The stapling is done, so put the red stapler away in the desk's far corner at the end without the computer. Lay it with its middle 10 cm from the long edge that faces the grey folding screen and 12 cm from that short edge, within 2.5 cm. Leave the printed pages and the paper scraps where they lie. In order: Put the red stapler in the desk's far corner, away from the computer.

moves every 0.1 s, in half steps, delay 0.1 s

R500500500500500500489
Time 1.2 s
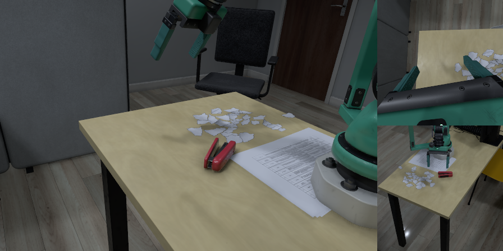C525 R493535402458587525564509576110

R512508488493508500500
R529520471485522497478
R550536452471540494500
R568552434462556490489
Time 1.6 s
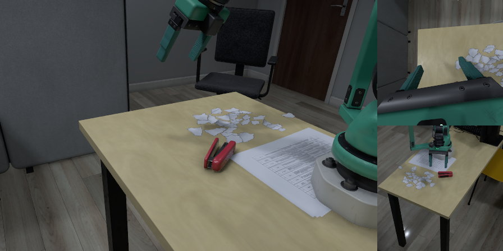C525 R496537400460589523568512572088

R576562428458566488500
R579570425456572484489
R576576428458576480500
R572578432462578478500
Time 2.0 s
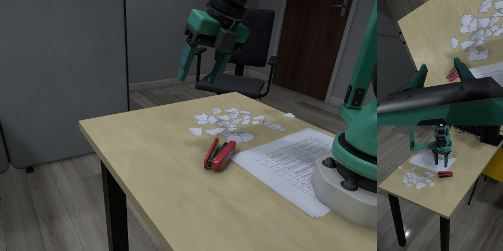C525 R507546390473595515589519541066

R566582438467580475500
R560584444471580475500
R551580453476576475500
R542572461481568476497
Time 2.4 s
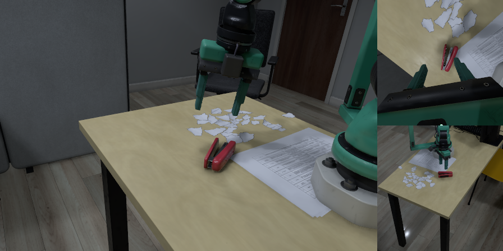C525 R517559380489599505599511497066

R530556473488552479497
R522540482492536486497
R513524490495522491500
hold
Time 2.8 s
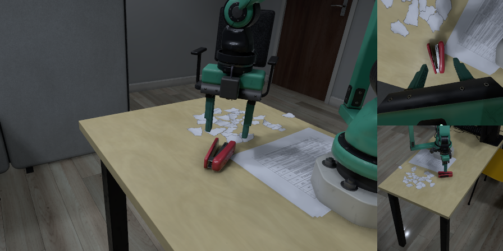C525 R522568376500600500595500470063

R501504497499504498500
hold
hold
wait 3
R492516498502498503500
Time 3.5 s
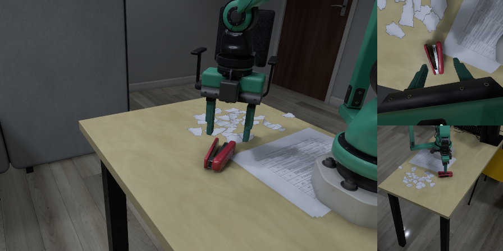C525 R523569375502600499594498467063

R483534499504496507500
R480548498503496510500
R483552499502496508500
R489548497
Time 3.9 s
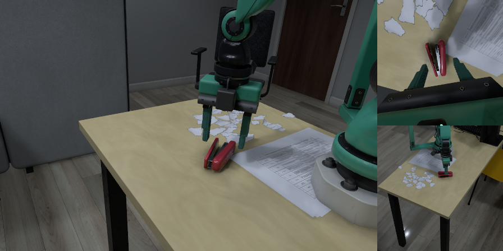C525 R520574375499600501595502468063

R495542499501498502493
R497534499
R497524499
R498516501
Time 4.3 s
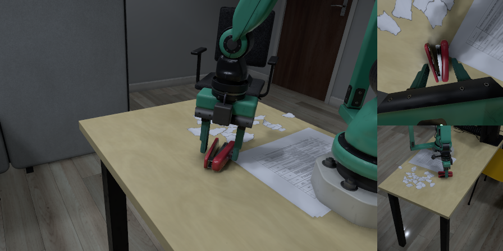C525 R519580375497600501595503469056

hold
hold
R500500500500500500475
hold
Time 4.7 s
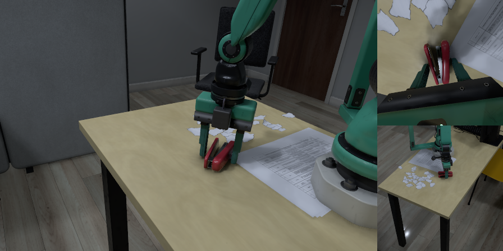C525 R519582375497600501595503469046

hold
hold
R500496500
R498480501500500500495
R493462504
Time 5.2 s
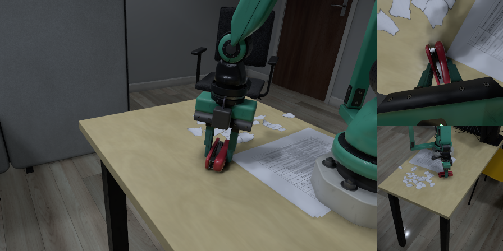C525 R519581375497600501595503469034

R486450508
R479450512500502500500
R483464510
hold
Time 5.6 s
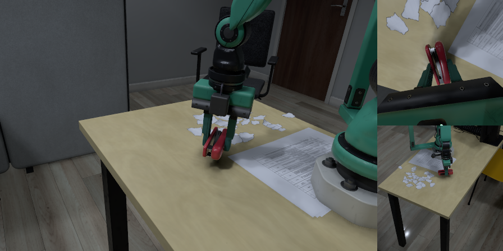C525 R517574376497600501595503469034

hold
R498496501
hold
hold
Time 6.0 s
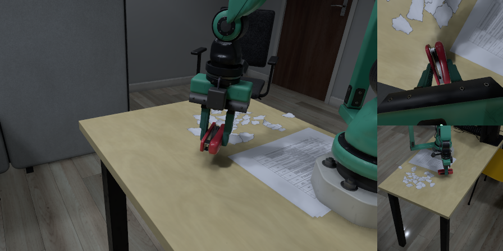C525 R516573377497600501595503468034

R474498515
R448494530500502500500
R416492550500504500500
R393492563501506502500
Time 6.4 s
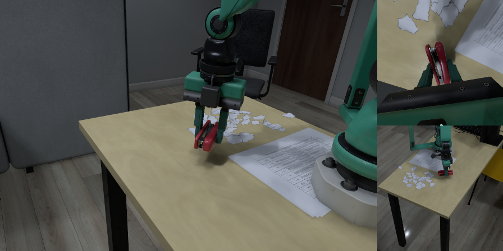C525 R512572379497600501595503468034

R379496571
R374500574501504502500
R374506574500504500500
R378512572500504500500
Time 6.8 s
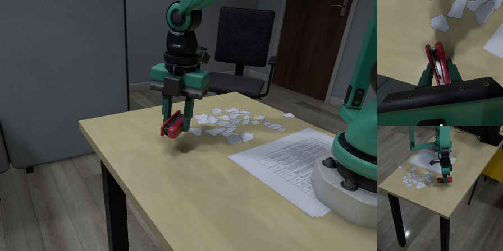C525 R494572390497600501594503466034

R388522566
R404530557501502502500
R424538545501502502500
R445542533
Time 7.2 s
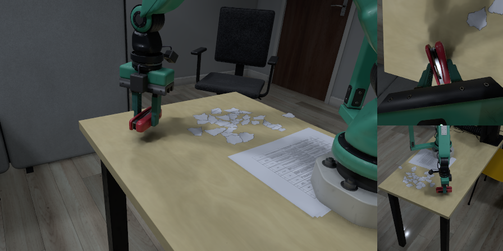C525 R477575399497600501593503464034

R464540521
R479532512
R490520506
hold
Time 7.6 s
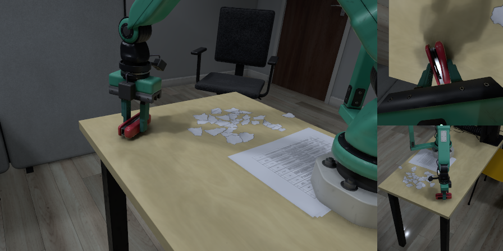C525 R471581403497600501593503464034

hold
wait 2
R500500500500500500530
hold
hold
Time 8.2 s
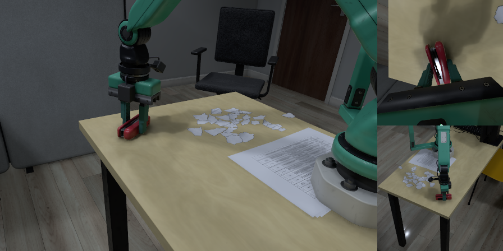C525 R470582403497600502593504464034

hold
hold
hold
R502482499501500502500
R505448497503500505500
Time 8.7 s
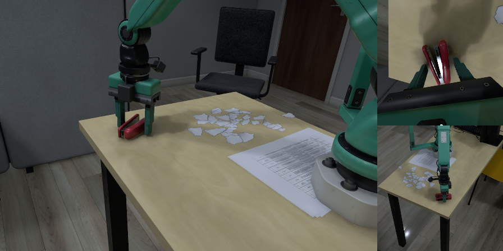C525 R470581403497600502593504464064

R512412493507500517500
R523388489516500530500
R532382483522500545500
R542392480529500557500
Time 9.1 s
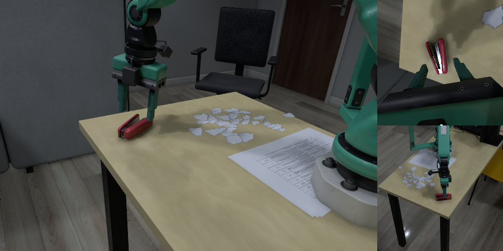C525 R472569402487599506592514464064

R543410479529500562500
R540432481529500557500
R530454484522500545500
R520474491515500529500
